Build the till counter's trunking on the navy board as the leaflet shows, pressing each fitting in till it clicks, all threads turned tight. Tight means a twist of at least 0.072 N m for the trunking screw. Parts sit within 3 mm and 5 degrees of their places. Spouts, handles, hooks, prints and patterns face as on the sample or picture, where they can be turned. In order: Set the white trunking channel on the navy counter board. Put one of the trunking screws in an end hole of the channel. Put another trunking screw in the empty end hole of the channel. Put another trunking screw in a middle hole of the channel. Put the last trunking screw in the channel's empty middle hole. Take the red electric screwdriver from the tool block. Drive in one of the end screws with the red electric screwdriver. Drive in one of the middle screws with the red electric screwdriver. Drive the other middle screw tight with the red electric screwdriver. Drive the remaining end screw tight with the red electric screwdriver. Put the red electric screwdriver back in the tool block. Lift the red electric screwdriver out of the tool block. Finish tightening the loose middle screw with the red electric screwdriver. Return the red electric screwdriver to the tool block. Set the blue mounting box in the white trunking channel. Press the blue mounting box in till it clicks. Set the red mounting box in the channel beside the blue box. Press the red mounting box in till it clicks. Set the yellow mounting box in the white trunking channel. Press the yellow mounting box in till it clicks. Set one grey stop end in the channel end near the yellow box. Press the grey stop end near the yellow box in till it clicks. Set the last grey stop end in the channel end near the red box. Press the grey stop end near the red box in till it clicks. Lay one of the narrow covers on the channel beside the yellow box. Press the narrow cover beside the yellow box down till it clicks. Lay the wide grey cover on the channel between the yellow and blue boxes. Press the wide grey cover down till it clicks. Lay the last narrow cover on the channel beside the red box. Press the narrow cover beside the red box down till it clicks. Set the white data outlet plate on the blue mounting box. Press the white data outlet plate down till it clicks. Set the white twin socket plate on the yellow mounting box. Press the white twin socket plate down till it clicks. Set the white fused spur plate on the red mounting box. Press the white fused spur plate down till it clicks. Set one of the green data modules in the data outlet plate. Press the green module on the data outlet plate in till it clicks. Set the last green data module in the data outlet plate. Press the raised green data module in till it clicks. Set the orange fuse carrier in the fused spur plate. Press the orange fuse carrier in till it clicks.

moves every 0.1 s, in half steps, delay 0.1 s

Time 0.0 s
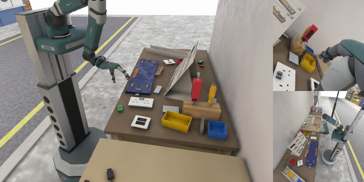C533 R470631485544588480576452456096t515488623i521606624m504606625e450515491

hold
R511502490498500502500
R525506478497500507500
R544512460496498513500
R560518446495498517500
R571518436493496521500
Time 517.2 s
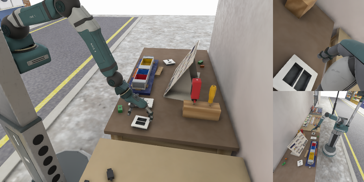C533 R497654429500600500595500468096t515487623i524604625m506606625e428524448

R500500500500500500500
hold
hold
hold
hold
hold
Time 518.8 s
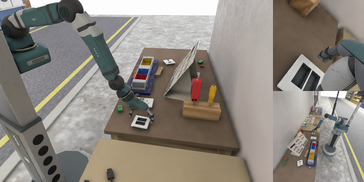C533 R499661431500600501595500469096t515487623i524604625m506606625e430530449

R501530502
R500516500
hold
hold
hold
hold
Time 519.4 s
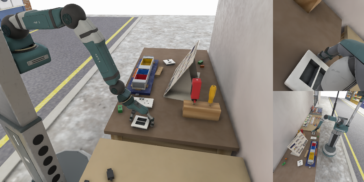C533 R499667432500600501595500469096t515487623i524604625m506606625e431536449

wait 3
Rt500510502i500495501m500495500
Ri500495501
Ri500497500m500495500
Ri500506498m500495500
Rt500499500m500495500
Rm500495500
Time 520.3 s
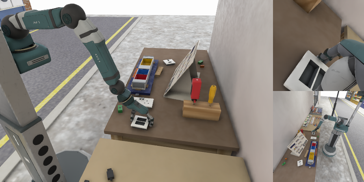C533 R499667432500600501595500469088t515496624i523599626m506599625e431536449

Rm500495500
Rm500495500
Rm500495500
Rt500505501i500502499m500499500
Rt500511502i500499500m500497500
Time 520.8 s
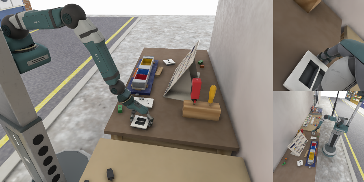C533 R499667432500600501595500469088t515494624i523600626m506593625e431536449

Rt500516502i500497501m500495500
Rt500513502m500493500
hold
Rt500511501
Rm500492500
hold
R500494500
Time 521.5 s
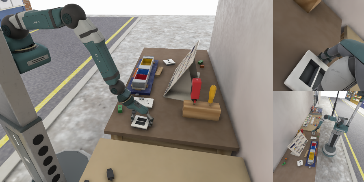C533 R499667432500600501595500469083t516498625i523598627m506594625e431536449

R500478500
R500462500
R500452500
R500456500
R500474500
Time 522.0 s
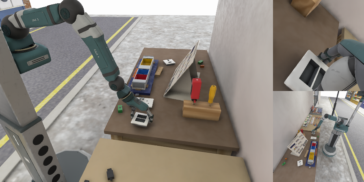C533 R499658432501600501595500469083t516498625i523598627m506595625e430528450

R498492501
hold
hold
R482486507
R460474515
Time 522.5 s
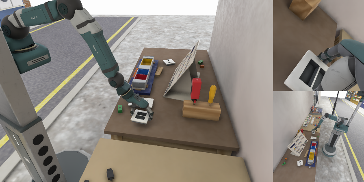C533 R498656432500600501595500469083t516498625i523598627m506595625e429527450

R438460523500498500500
R425450528
R421448529t498510501i500498500
R423450530
R435458525
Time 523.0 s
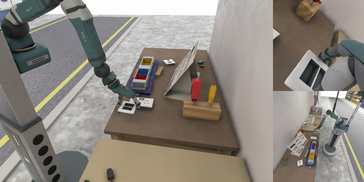C533 R481645439501600500595499469083t515498625i523597627m506595625e424511452

R450468518
R474484509
R493494504t500511501i500498501m500490500
hold
hold
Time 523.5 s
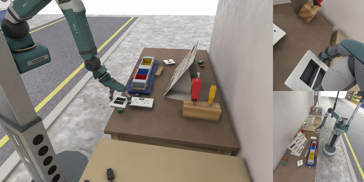C533 R472639442501600501595500469083t514498625i523598627m506595626e419502454

hold
hold
B502500500
B508500501
B517500503
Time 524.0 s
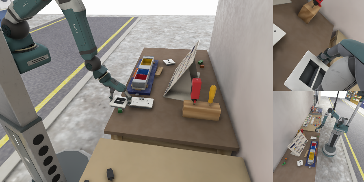C533 R472639442500600501595500469083t514498625i523597627m506594626e419502454

B527500505
B536500506
B544500508
B550501509
B556501509
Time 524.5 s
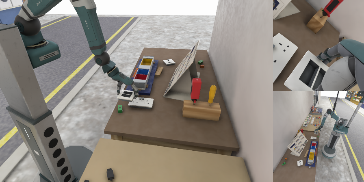C533 R482639460500600501596500471083t514498625i523597627m506594626e427502468

Rt501511501 B561501508
B565501508
B569501509
B571500508
B570500509
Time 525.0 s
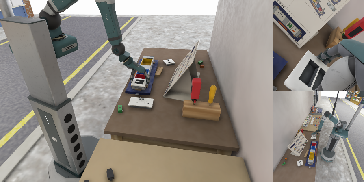C533 R500639494500600501597500475083t515498625i523597627m506594626e445502500

B569501510
B567501511
B564501508
B559500507
B554500506
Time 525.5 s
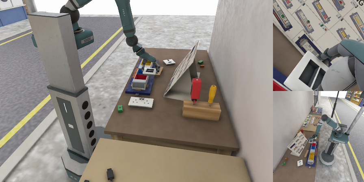C533 R518639530500600501598500478083t515498625i523597627m506594626e463502535

B547500507
B539500507
B531500505
B523500503
B513500502
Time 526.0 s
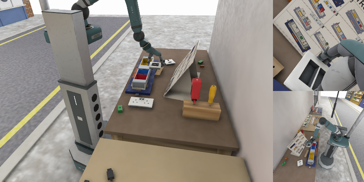C533 R529639552500600501598500480083t515498625i523597627m506594626e474502557

hold
hold
hold
hold
hold
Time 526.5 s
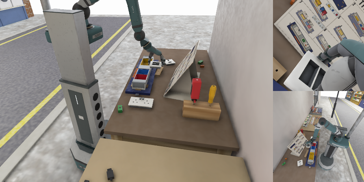C533 R529639554500600501598500480083t515498625i523597627m506594626e475502561

hold
hold
R482506502
R464514507
R443522509
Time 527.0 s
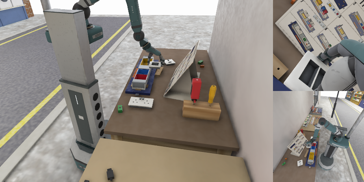C533 R526640555500600501598500480083t515498625i523597627m506594626e475502561

R427526510
R426526511
R434524510500502500500
R447522506
R460516505
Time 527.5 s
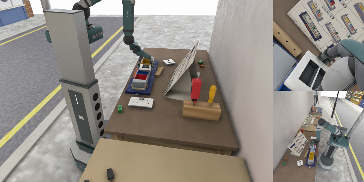C533 R509647557501600501598500479083t515498625i523597627m506594626e477505560

R478508503
hold
hold
hold
Rt499511501m501491499
R501498502
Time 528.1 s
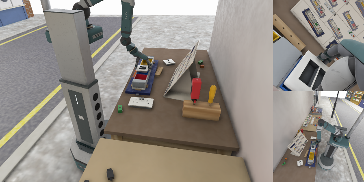C533 R505648558500600501598500479083t515498625i523597627m506594626e478507559

R501490509500498500500
R502480518500496500500
R503470527502494499500
R504466531502494499500
R505468530502494499500
